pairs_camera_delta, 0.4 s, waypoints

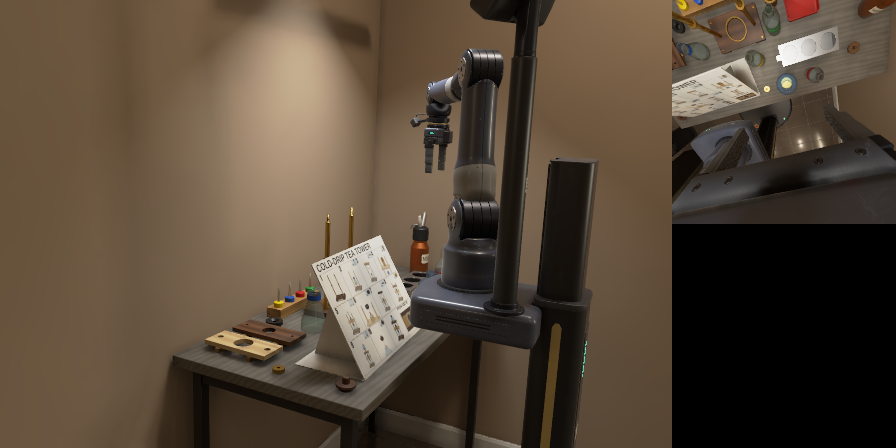R 306 -173 1803, -3 98 18, 47 -15 87, 110. Base. Camera 614, 3 -98 -18

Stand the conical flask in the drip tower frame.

position x=-117 y=+99 z=-34 rotation rx=-0.2 ry=+9.7 rz=+1.4 grip=-48
